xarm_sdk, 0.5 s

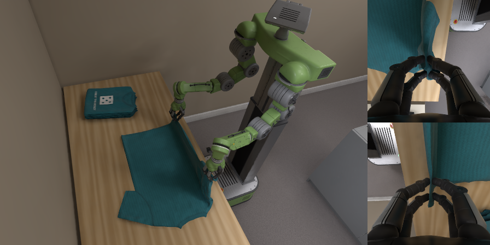R 453 -198 903, 3 0 -100, 100 -1 3, 0, tips 19 -3 147, 18 13 147, -18 12 147, -18 -3 145. L 450 304 969, 0 0 -100, -100 1 0, 0, tips 18 2 147, 18 -13 147, -18 -6 148, -18 6 145. Base. Camera 925 829 2100, -31 -60 -74, -92 37 8
right.set_servo_cartesian([453.5, -198.1, 903.1, 178.2, -0.2, 89.7])
right.set_gripper_position(2)
right.move_thumb(18.6, -3.0, 147.2)
right.move_index(18.4, 13.3, 147.2)
right.move_middle(-18.4, 11.8, 147.5)
right.move_ring(-18.4, -2.8, 144.9)
left.set_servo_cartesian([450.1, 304.2, 969.4, 179.7, 0.2, -90.4])
left.set_gripper_position(0)
left.move_thumb(18.5, 2.1, 146.6)
left.move_index(18.4, -13.5, 147.0)
left.move_middle(-18.4, -6.3, 148.3)
left.move_ring(-18.4, 6.1, 145.2)
base.move(0.0, 0.0, 0.0)

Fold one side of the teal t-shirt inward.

right.set_servo_cartesian([425.5, -198.1, 882.0, 180.8, 0.2, 89.7])
right.set_gripper_position(0)
right.move_thumb(18.6, 24.5, 129.8)
right.move_index(18.4, -26.1, 123.2)
right.move_middle(-18.4, -26.2, 123.1)
right.move_ring(-18.4, 30.1, 121.8)
left.set_servo_cartesian([403.1, 304.0, 941.4, 173.9, 0.1, -90.3])
left.move_thumb(18.4, -24.4, 129.3)
left.move_index(18.4, 25.2, 123.2)
left.move_middle(-18.4, 33.2, 119.9)
left.move_ring(-18.4, -27.4, 123.4)
base.move(-0.1, -0.1, 0.0)
